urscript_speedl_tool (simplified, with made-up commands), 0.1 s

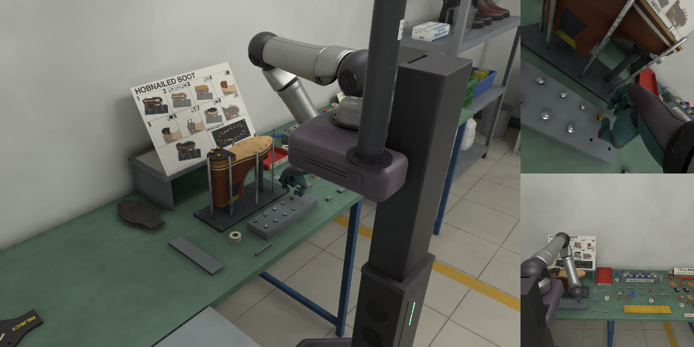R 107 794 1258, -3 100 3, -73 -4 68, 9, tips 17 30 106, 18 64 108, 6 44 74, -10 40 66, -22 39 60. Base. Camera 846, 0 49 87, 100 0 0

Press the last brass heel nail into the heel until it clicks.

speedl(in_tool([0.011, 0.001, 0.002, 0.00, 0.00, 0.00]), a=5)
rq_move(230)
set_thumb([0.000, 0.000, 0.000])
set_index([0.000, 0.000, 0.000])
set_middle([0.000, 0.000, 0.000])
set_ring([0.000, 0.000, 0.000])
set_little([0.000, 0.000, 0.000])
set_base([0.000, 0.000, 0.00])
